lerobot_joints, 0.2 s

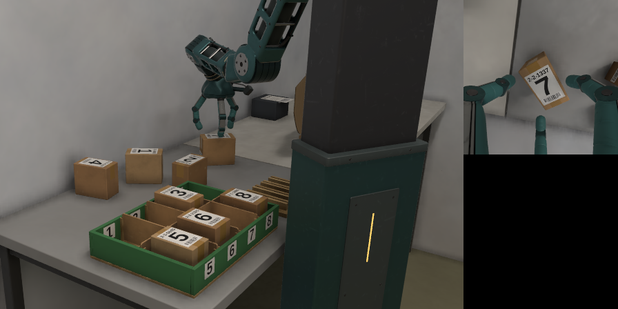R joints -6 22 75 -39 -89 -102, 522 -23 908, 0 0 -100, -27 96 0, 90, tips 0 -53 153, 46 26 152, -46 27 152. Torso joints 811. Base. Camera -821 644 1333, 83 -45 -32, -46 -89 4
{"j1.pos": -6.1, "j2.pos": 22.0, "j3.pos": 74.9, "j4.pos": -39.3, "j5.pos": -88.9, "j6.pos": -101.8, "grip.pos": 61, "thumb_x.pos": 0.0, "thumb_y.pos": -53.4, "thumb_z.pos": 152.7, "index_x.pos": 45.7, "index_y.pos": 26.4, "index_z.pos": 152.2, "middle_x.pos": -46.2, "middle_y.pos": 26.7, "middle_z.pos": 152.5, "t1.pos": 811.1, "forward.pos": 0.0, "left.pos": 0.0, "turn_left.pos": 0.0}

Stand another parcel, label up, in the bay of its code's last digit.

{"j1.pos": -6.1, "j2.pos": 22.1, "j3.pos": 70.8, "j4.pos": -39.4, "j5.pos": -85.8, "j6.pos": -99.4, "grip.pos": 60, "thumb_x.pos": 0.0, "thumb_y.pos": -52.7, "thumb_z.pos": 152.0, "index_x.pos": 44.4, "index_y.pos": 25.3, "index_z.pos": 152.2, "middle_x.pos": -46.0, "middle_y.pos": 26.6, "middle_z.pos": 152.4, "t1.pos": 811.1, "forward.pos": -0.3, "left.pos": 0.0, "turn_left.pos": 0.0}
